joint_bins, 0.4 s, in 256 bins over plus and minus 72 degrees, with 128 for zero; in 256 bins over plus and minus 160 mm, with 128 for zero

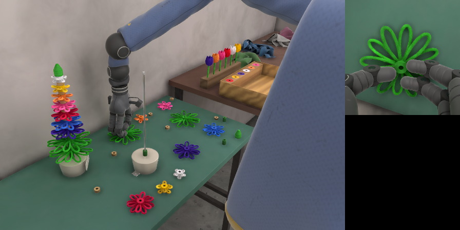R joints 102 8 -125 89 -58 13 47, 788 49 16, -1 -1 -100, -56 83 0, 11, tips 0 -22 158, 15 15 160, -15 8 159. Torso joints 591. Camera -119 553 674, 67 -56 -49, -63 -78 3

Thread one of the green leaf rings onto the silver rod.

128 128 128 128 128 128 128 0 128 133 126 128 122 126 128 127 127 128
